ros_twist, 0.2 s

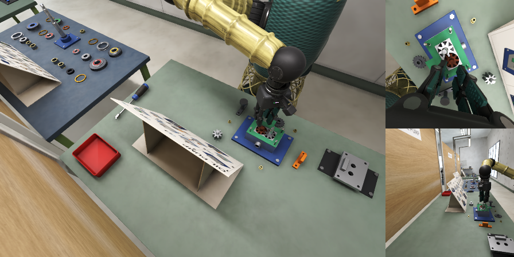R 683 4 116, 0 0 -100, 55 -83 0, 25. Base. Camera 1113 -21 674, -44 -29 -85, -43 90 -8

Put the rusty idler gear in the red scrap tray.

twist: {linear: {x: 0.002, y: 0.003, z: -0.072}, angular: {x: 0.00, y: 0.00, z: 0.00}}
gripper: {position: 0.025}
cmd_vel: {linear: {x: 0.000, y: 0.000}, angular: {z: 0.00}}
